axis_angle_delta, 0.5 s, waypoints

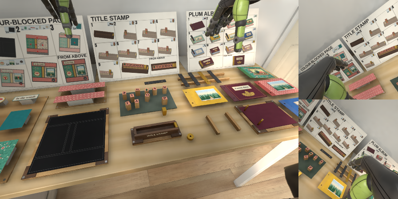R 422 -322 279, 0 0 -100, 100 0 0, 96, tips 15 -12 123, 21 106 124, 4 106 125, -13 107 122, -28 104 102. L 587 73 293, 0 0 -100, -100 0 0, 96, tips 15 12 123, 21 -106 124, 4 -106 125, -13 -107 122, -28 -104 102. Base. Camera 103 -19 416, 70 -21 -68, -28 -96 0

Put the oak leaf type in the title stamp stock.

right position: -0.2 -0.6 -0.1; rotation: 0.97 -0.22 -0.10 0.3
left position: -0.1 -0.7 0.1; rotation: 0.94 -0.27 -0.22 0.3
base: -2.0 -9.8 0.0
